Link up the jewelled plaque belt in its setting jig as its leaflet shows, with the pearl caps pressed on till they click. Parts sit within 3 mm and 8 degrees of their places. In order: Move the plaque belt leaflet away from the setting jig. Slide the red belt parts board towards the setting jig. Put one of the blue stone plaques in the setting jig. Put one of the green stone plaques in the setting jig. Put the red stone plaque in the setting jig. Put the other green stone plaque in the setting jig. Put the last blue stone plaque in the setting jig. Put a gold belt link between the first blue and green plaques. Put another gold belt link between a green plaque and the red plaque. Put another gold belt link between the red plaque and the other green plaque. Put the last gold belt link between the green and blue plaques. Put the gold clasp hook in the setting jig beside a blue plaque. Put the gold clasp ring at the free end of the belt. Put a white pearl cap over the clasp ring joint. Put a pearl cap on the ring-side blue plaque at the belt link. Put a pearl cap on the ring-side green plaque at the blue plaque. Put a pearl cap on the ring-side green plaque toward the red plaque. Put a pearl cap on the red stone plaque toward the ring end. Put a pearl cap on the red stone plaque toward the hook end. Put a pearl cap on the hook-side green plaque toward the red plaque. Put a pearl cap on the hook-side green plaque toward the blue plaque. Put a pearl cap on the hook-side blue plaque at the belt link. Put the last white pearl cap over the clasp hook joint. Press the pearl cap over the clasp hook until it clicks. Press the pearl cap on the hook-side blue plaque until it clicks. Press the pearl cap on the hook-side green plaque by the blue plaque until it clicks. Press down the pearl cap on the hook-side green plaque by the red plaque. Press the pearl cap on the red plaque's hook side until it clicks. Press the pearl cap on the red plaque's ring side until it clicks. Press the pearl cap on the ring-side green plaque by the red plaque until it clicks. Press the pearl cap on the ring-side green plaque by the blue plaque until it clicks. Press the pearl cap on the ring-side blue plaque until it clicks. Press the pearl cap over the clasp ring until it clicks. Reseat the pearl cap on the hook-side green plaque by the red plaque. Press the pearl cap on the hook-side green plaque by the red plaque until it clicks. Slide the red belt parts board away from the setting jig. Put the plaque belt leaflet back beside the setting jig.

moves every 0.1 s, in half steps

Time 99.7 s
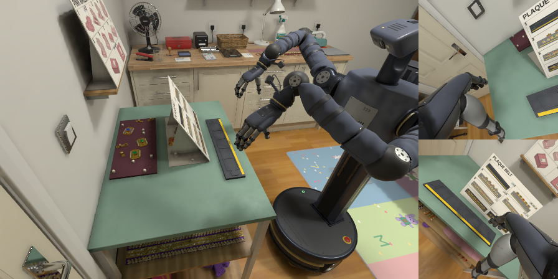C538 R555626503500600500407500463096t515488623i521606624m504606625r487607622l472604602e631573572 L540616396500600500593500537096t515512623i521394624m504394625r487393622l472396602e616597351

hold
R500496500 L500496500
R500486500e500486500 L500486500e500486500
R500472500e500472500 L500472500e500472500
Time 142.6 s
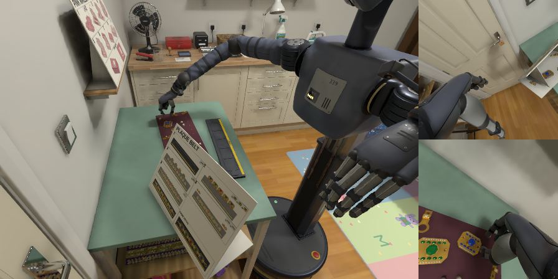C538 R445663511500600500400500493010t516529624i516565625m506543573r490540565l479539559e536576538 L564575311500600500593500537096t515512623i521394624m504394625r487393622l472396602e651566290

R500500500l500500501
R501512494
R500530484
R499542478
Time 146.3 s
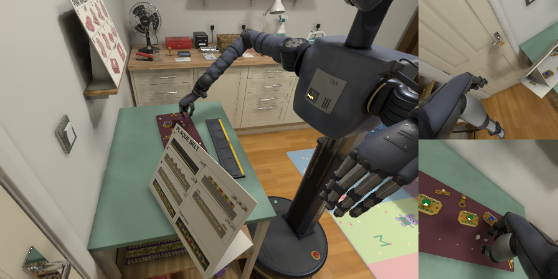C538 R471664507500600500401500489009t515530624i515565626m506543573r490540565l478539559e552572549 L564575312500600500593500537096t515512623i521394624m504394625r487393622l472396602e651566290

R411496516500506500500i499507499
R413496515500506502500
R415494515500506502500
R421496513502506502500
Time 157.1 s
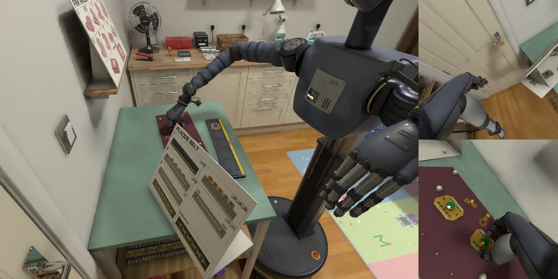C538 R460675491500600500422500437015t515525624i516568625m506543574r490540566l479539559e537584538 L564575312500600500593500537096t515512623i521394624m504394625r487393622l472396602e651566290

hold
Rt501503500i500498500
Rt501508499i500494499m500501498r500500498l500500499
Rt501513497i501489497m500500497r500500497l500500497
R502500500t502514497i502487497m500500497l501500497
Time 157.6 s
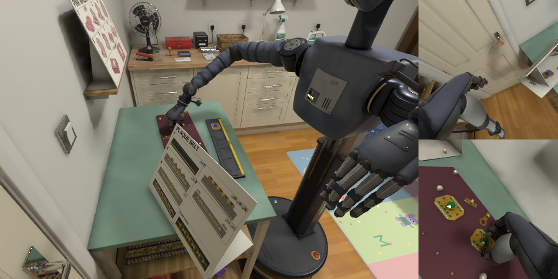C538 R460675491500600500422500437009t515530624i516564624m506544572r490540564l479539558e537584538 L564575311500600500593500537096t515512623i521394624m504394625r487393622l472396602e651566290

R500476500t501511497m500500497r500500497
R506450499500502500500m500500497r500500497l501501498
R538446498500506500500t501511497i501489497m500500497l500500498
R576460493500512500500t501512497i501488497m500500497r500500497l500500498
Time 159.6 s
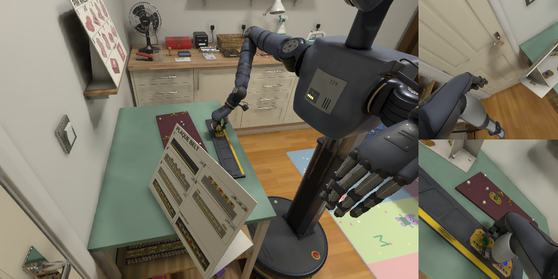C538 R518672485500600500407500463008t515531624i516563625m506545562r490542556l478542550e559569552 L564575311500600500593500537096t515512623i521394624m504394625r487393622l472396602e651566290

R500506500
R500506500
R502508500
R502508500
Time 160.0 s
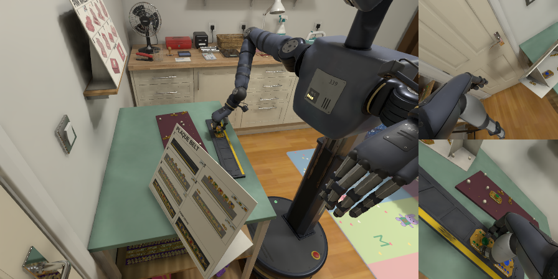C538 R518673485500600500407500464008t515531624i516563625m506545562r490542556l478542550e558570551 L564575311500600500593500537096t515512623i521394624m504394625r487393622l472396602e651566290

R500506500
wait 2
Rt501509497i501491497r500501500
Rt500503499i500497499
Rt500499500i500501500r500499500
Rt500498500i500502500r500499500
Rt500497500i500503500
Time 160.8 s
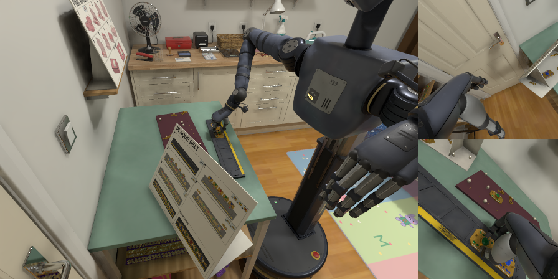C538 R518674485500600500407500464011t515529624i516565625m506545562r490542556l478542550e557570551 L564575311500600500593500537096t515512623i521394624m504394625r487393622l472396602e651566290

hold
hold
hold
R500496500i500501500
R500474498
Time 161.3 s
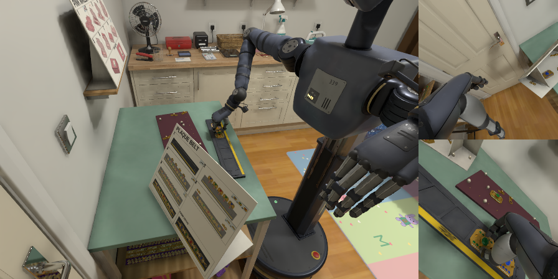C538 R518673485500600500407500464014t515527624i515567625m506545562r490542556l478542550e557570551 L564575311500600500593500537096t515512623i521394624m504394625r487393622l472396602e651566290

R500452492500498500500t500499500m500499503r500499502l500499502
R501452461500492500500m500498507r500499503l501498505
R500468428500484500500i500501500m500498508r500499508l500499504
R499484404500480500500m500499507l501499506
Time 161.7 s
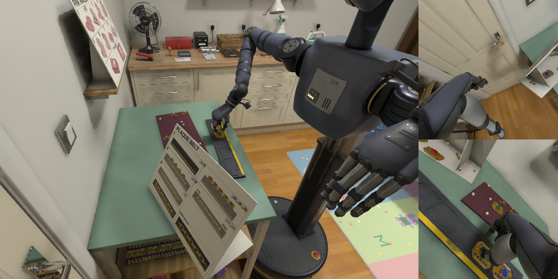C538 R518665475500600500410500457014t515526624i515568625m506543570r490540562l478540555e558569551 L564575312500600500593500537096t515512623i521394624m504394625r487393622l472396602e651566290

R499494396500480500500t500499500m500500505
R499498394500478500500m500500502r500500502l501499504e426556455
R501498395500478500500m500500502r500500502l500500502
R501498395500478502500m500501502l500500501
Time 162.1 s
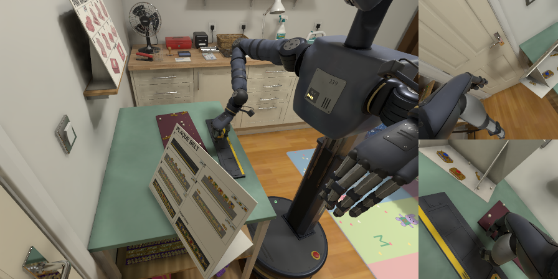C538 R518664453500600500418500443015t514526624i515568625m506543573r490540565l479539559e543581542 L564575312500600500593500537096t515512623i521394624m504394625r487393622l472396602e651566290

R503500395500478500500
R499498394500478500500
R499498394500480500500e435540418
R501498393500480500500e437532412
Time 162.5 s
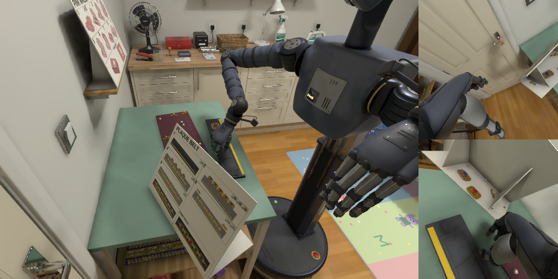C538 R518664433500600500426500432015t514526624i515568625m507544574r490540566l479539559e528591526 L564575312500600500593500537096t515512623i521394624m504394625r487393622l472396602e651566290

R501498395500478500500e443524410
R501498395500478500500e451522408
R499498396498478500500e459518407
R497498396498478500500e463510408
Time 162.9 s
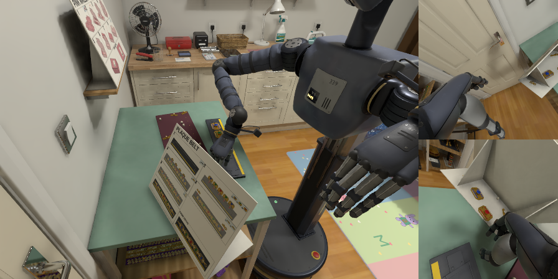C538 R518664407500600500440500420015t514526624i515568625m507544575r490540566l479539559e517596507 L564575311500600500593500537096t515512623i521394624m504394625r487393622l472396602e651566290

R490498400498480500500
R467500417500486500500
R445502436
R428504453
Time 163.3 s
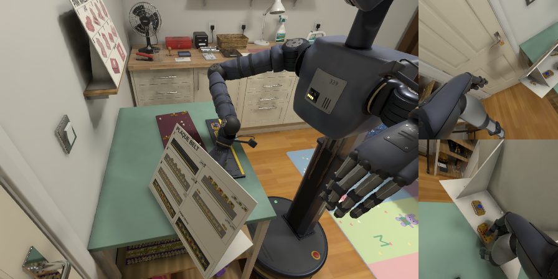C538 R510664391500600501447501415015t515526624i515568625m507544575r490540566l479539559e512596490 L564575311500600500593500537096t515512623i521394624m504394625r487393622l472396602e651566290

R426504461498500500500e488486464
R434502470e491488469
R450502476e494492475
R473502488e497496486
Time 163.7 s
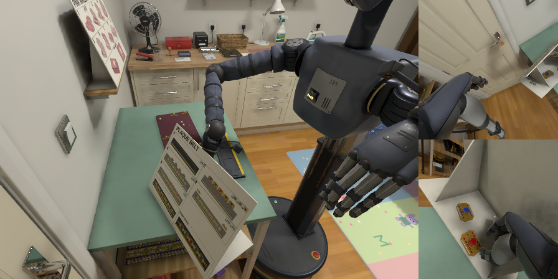C538 R497665384500600500447501415015t514526624i515568625m507544575r490540566l479539559e510594483 L564575311500600500593500537096t515512623i521394624m504394625r487393622l472396602e651566290

R491500498
hold
hold
R509520496500498502500
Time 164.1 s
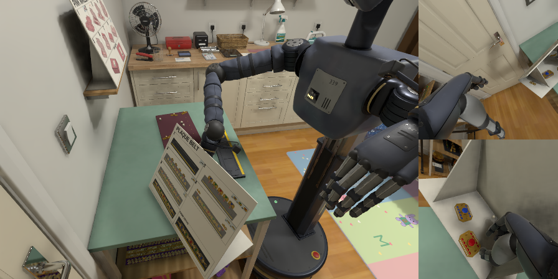C538 R497665385500600500447500415015t514526624i515568625m507544575r490540566l479539559e510593483 L564575312500600500593500537096t515512623i521394624m504394625r487393622l472396602e651566290

R518538490
R518544490500498500500
R511538493498498500500
R506534499
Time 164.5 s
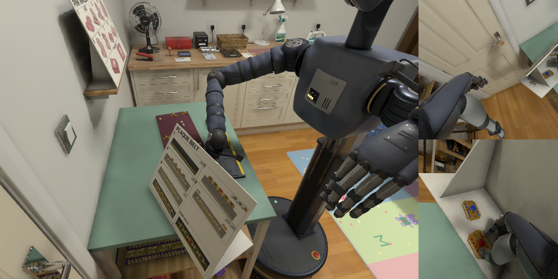C538 R500673383500600500448500414015t514526624i515568625m507544575r490540566l479539559e512599480 L564575311500600500593500537096t515512623i521394624m504394625r487393622l472396602e651566290

R504528501
R500514500
hold
R502504500t501503500i500498500m500500499
Rt501508499i500493499m500500497r500500498l500500498
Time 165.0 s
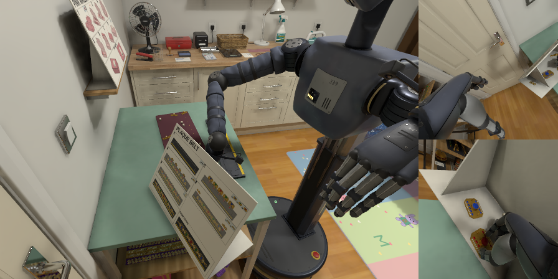C538 R500676383499600500448499414016t514525624i516568625m507544574r490540566l479539559e513601480 L564575311500600500593500537096t515512623i521394624m504394625r487393622l472396602e651566290

Rt502514497i502488497r500500497
Rt502513497i502488497m500500497l501500497
R500498500t501511497i501490497m500500497r500500497
R495476503m500500497r500500497l501501498
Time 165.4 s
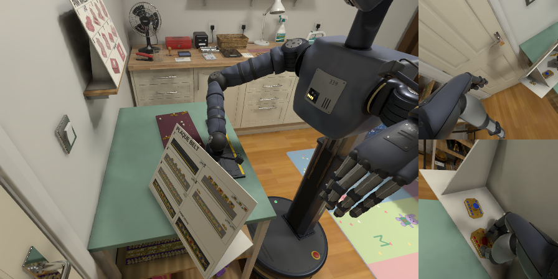C538 R501676383499600500448500414008t515531623i516563624m507544570r490540563l479539556e513601480 L564575311500600500593500537096t515512623i521394624m504394625r487393622l472396602e651566290

R492452510i501490497m500500497l500500498e487464513
R505442521t501506499i501494499m500500497r500500497l500500498
R526450533t500502500i500498500m500500497l500500498
R552468540m500500497r500501498l500501498
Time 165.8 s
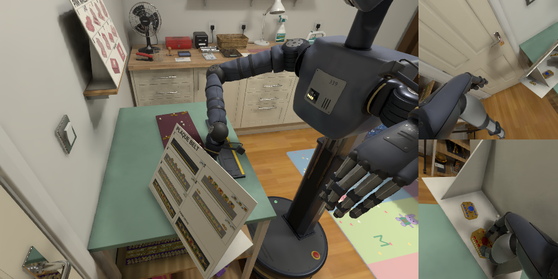C538 R502666387499600500448499414009t515530624i516564625m507544567r490540559l479540554e511595485 L564575311500600500593500537096t515512623i521394624m504394625r487393622l472396602e651566290

R568484540t500504499i500495499r499501498
R574494547t500506498i501494498m500501498l500501499
R566496557502502500500t500508498i501493498m500501498r500501498l500501499e515506550
R544500578502508498500t501509498i502492498l500501499e519496567
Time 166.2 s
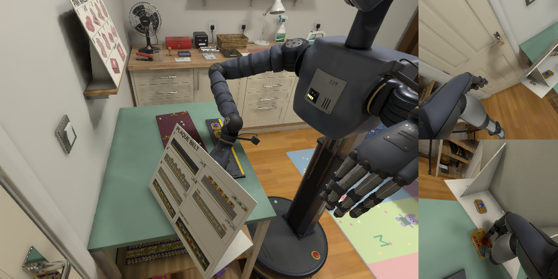C538 R516664397499600500448499415009t515530624i515563624m507545564r490541557l478541552e514597496 L564575311500600500593500537096t515512623i521394624m504394625r487393622l472396602e651566290

R519502596500512498500t501511497i502490497r500501499l500501499
R508502609500512500500r499501499
R506502609500512500500t500506498i500494498l500500499
R506502609502512500500t500504499i500495499
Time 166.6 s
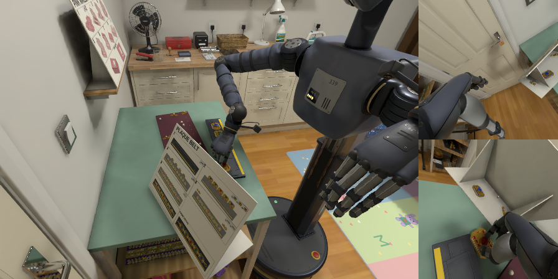C538 R519664419499600500440499420008t515531624i516563624m507545563r490542556l478542551e522594516 L564575312500600500593500537096t515512623i521394624m504394625r487393622l472396602e651566290

R505502607502512500500t500503499i500497499e555464592
R505502607500514500500m500500501r500500501l501500501e561454589
R505502605500514500500t500504499i501495499e568454583
R505502607500512500500l501499501
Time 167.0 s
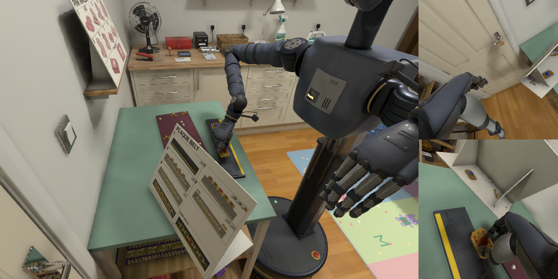C538 R520664442499600500433499426009t515530624i515564625m507545564r490542557l478542552e535586535 L564575311500600500593500537096t515512623i521394624m504394625r487393622l472396602e651566290

R505504607500512498500m500499501r500500501
R507508603502514498500
R505516589502512500500
R503530559500508500500
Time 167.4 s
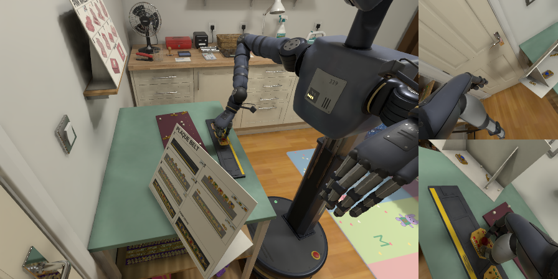C538 R522666463500600500426500432009t515530624i516563625m507544565r490542558l479541552e550575548 L564575312500600500593500537096t515512623i521394624m504394625r487393622l472396602e651566290

R500540529
R500528508
hold
hold
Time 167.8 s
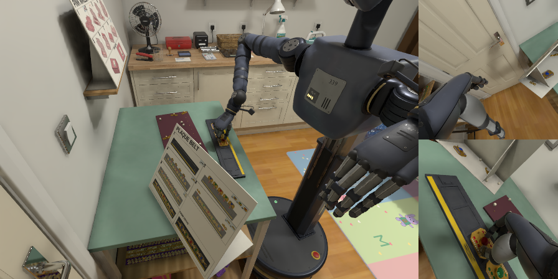C538 R522672467500600500425500434009t515530624i516563625m507544565r490542558l479541552e551576548 L564575311500600500593500537096t515512623i521394624m504394625r487393622l472396602e651566290

hold
R500502500500498500500
R498504500500496500500
R497506503
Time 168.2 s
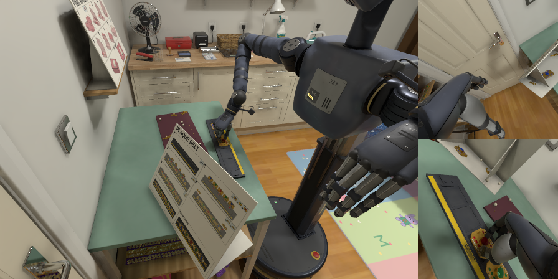C538 R522672467500600500426500433009t515530624i516563625m507544565r490542558l479541552e551576548 L564575311500600500593500537096t515512623i521394624m504394625r487393622l472396602e651566290

R498506502
R500508500
R502508500
R500506500
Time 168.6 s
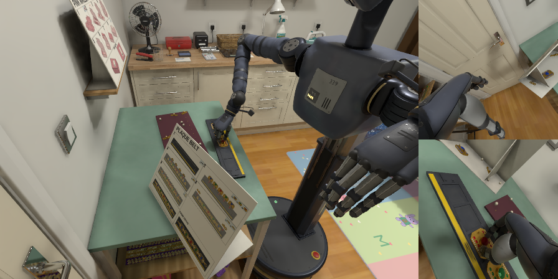C538 R522674467500600500426500432009t515530624i516563625m507544565r490542558l479541552e550577547 L564575311500600500593500537096t515512623i521394624m504394625r487393622l472396602e651566290

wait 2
Rt500504499i500497499
Rt500501500i500499500
Rt500499500i500501500
Rt500498500i500502500
Rt500498500
hold
R500496500m500500501r500500501l500500501
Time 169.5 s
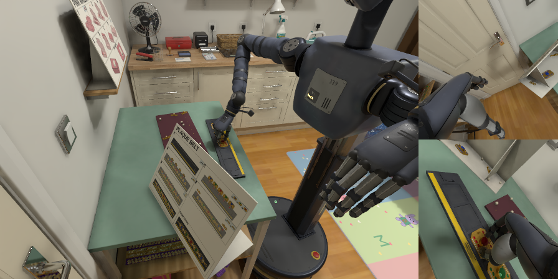C538 R522674467500600500426500432012t515528624i516565625m507544565r490542558l479541552e550577547 L564575311500600500593500537096t515512623i521394624m504394625r487393622l472396602e651566290

R500478500t500499500i500501500m500499504r500498503l500499503
R496458499500498500500t501498500i500502500m500500506r500498503l500499504
R469456501502492500500m500500503r500498504
R442464499502484500500t500499501m499500502l500500503
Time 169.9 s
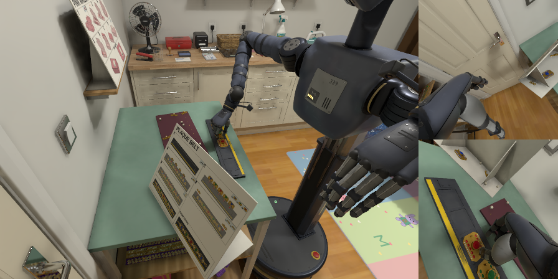C538 R518666467500600501429500429015t515526624i516567625m507544569r490540562l478540556e552574549 L564575311500600500593500537096t515512623i521394624m504394625r487393622l472396602e651566290

R418478498500478500500m499500502r500499503
R405490497500476500500r500500502
R401496497500476500500i499501501m500500502r500500502l501500502
R403498497500474500500m500500502
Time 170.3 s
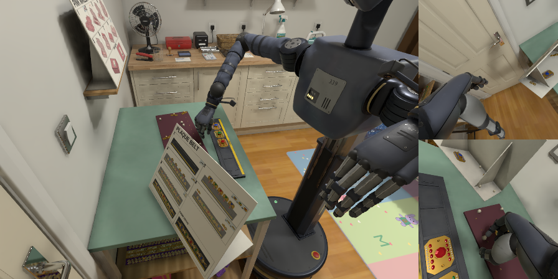C538 R498664466500600501442501418015t515526625i515569625m506543571r490540565l478540558e547575546 L564575312500600500593500537096t515512623i521394624m504394625r487393622l472396602e651566290

R405496497500474500500m500500502r500501502
R405496497500474500500t500499500m500500502l500499501e447508463
R405496497500474500500
R409496498498476500500
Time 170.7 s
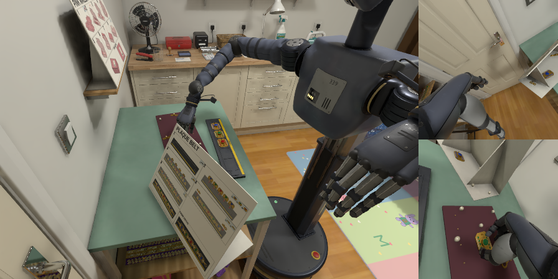C538 R477663466500600501459501409016t515525625i515569626m506543573r490540566l478539560e536578538 L564575311500600500593500537096t515512623i521394624m504394625r487393622l472396602e651566290

R430498497498480500500m500501501
R452498498498486502500
R477498499
R494500499500498500500
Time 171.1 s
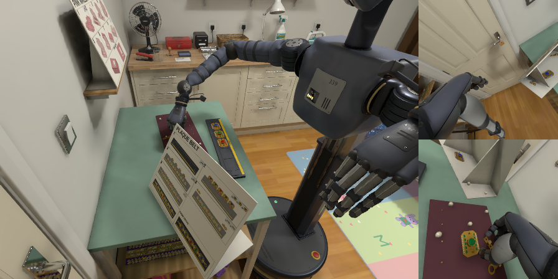C538 R468663465500600500466500406016t515525625i515569626m506544574r490540566l478539560e531581532 L564575311500600500593500537096t515512623i521394624m504394625r487393622l472396602e651566290

hold
hold
R511520495
R519538494
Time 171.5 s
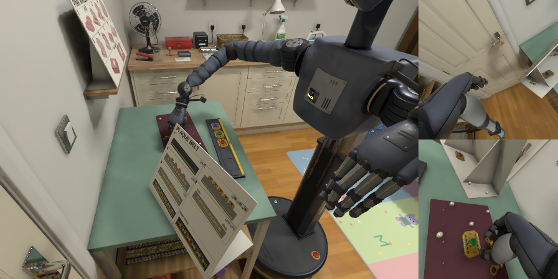C538 R470666465500600500467500406016t515525625i515569626m506544574r490540566l478539560e531582532 L564575311500600500593500537096t515512623i521394624m504394625r487393622l472396602e651566290

R521544493502500500500
R513538495
R507532496
R504528499
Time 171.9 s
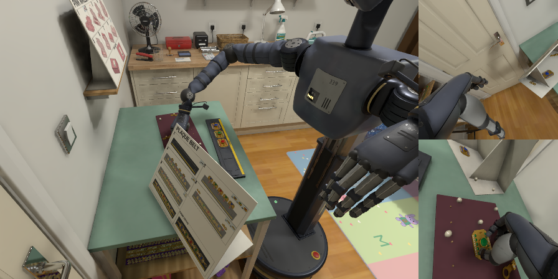C538 R472673464500600501467501406016t515525625i515569626m506544574r490540566l478539560e530585531 L564575311500600500593500537096t515512623i521394624m504394625r487393622l472396602e651566290

R500516500
hold
hold
hold
Rt500505500i500495500
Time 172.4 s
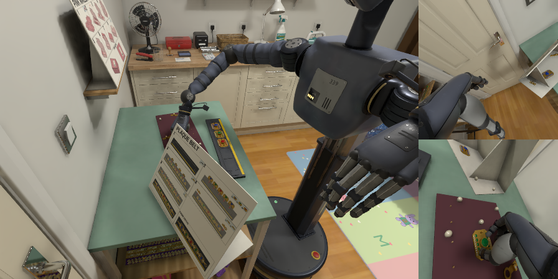C538 R472674464500600500466500406016t515525625i515568626m506544574r490540566l478539560e530586530 L564575311500600500593500537096t515512623i521394624m504394625r487393622l472396602e651566290

Rt500506500i500494500
Rt500506500i500493500
Rt500501499i501492499
Ri501492499
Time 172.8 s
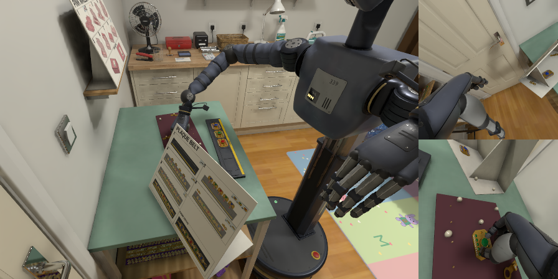C538 R472674464500600500466500406011t515527625i515563626m506544574r490540566l478539560e530586530 L564575311500600500593500537096t515512623i521394624m504394625r487393622l472396602e651566290

Ri501493499
Rt501508498i501494498r500500499
Rt501515497i501491497m500500497r500500497l501500498
R503502503t502519495i503486495
R503478503m500500497r500500497l501501497
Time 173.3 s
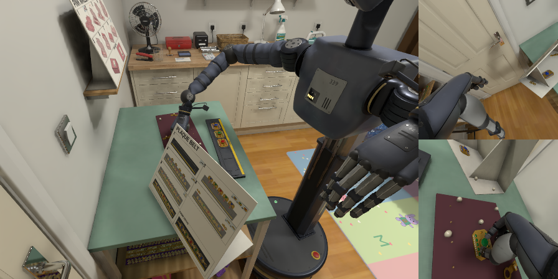C538 R472674463500600500466500406009t515528624i515561626m506544573r490540565l479539559e530586530 L564575311500600500593500537096t515512623i521394624m504394625r487393622l472396602e651566290

R508454498t502516496m500500497r500500497
R532446489500504502500t501514496i501487495m500500497l501500497e516462525
R567460481500506500500t501509498i500491497m500500497r500500497l500500498e523462530
R593478475500508500500t501507499i500493498m500500497l500500498
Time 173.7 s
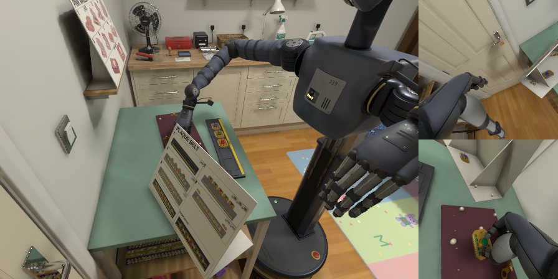C538 R479666462499600501464500407008t515529624i515561626m506544569r490540561l479539555e533579535 L564575311500600500593500537096t515512623i521394624m504394625r487393622l472396602e651566290

R602494471500508500500t501509498i501491497m500500497r500501497l500500498
R604500469500508500500t502511497i502490497m500500497l500501498
R604502469500508498500t502512497i502488497m500500497r500501498l500501498
R606502468500508498500t502514496i502487496m500500497r500501498
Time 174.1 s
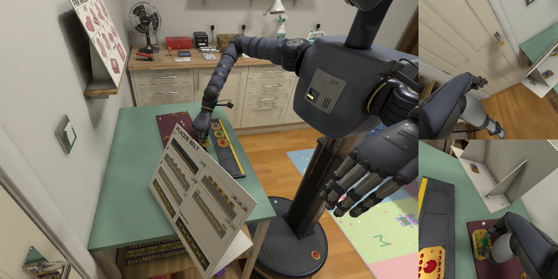C538 R501665455499600501459500409009t516529624i516561626m506544565r490541558l478540553e539577540 L564575312500600500593500537096t515512623i521394624m504394625r487393622l472396602e651566290

R606502470500508498500t501515496i502485495m500501498l500501498
R600506472500510500500
R587514475500508500500r499501499l500501499
R555528482498506500500
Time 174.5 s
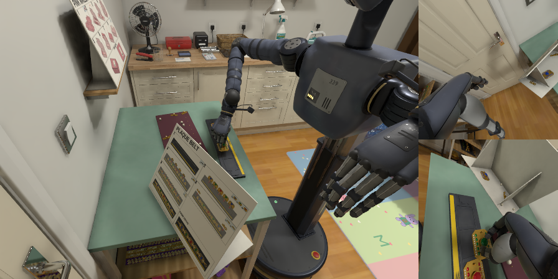C538 R522666449500600501454501411009t515529625i515561626m507545563r490542557l478541551e542581542 L564575311500600500593500537096t515512623i521394624m504394625r487393622l472396602e651566290

R525538490
R509530496t501513496i502488496
Rt500509498i501492498
Rt500508498i501493498
